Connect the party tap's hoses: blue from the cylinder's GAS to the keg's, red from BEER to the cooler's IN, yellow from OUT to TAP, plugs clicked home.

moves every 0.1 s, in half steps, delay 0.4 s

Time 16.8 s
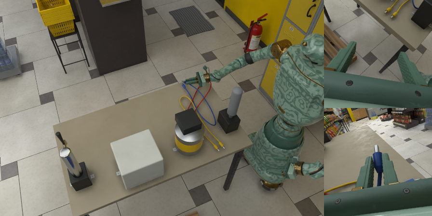C552 R534865592403509479480506598016e650850638 L640850426430557543552500586078e748833418

R525504474513462498500
R525502474513464498500
R525502474513464498500
R527502473512464495500
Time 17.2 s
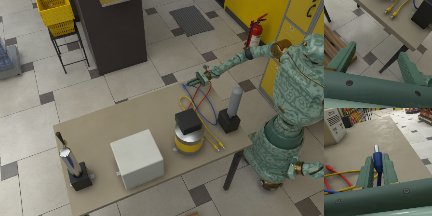C552 R538865587410512458457500590016e650845644 L640850426430557543552500586078e748833418

R529502473512464495500
R529500471514464496500
R532500470514464496500
R534498470511464497500
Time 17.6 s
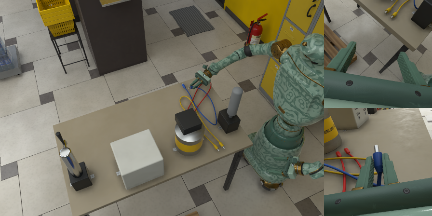C552 R545866580427519434432492573016e649840647 L640850426430557543552500586078e748833418

R538500470509464497500
R541500466510462495500
R543500463512462495500
R546500459512464495500
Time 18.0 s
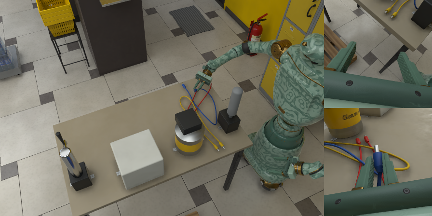C552 R552867574448528419415488551016e644835649 L640850426430557542552500586078e748833418

R548500458512464493500
R550502459512464493500
R552504459512464493500
R554506458512464493500
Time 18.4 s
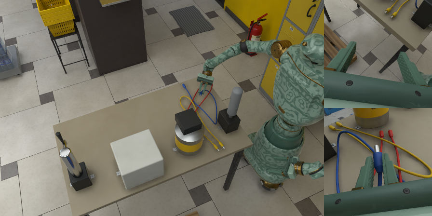C552 R561867567473536411404488524016e639832648 L640850426430557542552500586078e748833418

R554506458514466494500
R552508459516466494500
R551508463518466495500
R547508468520470496500
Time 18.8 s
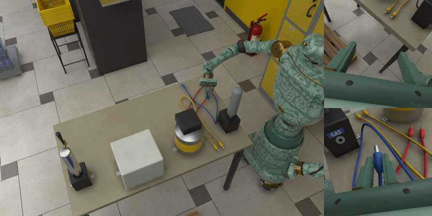C552 R572868558499546411400491497016e634830645 L640850426430557542552500586078e748833418

R537506474518476497500
R526504483511482499500
R515502492506490500500
hold
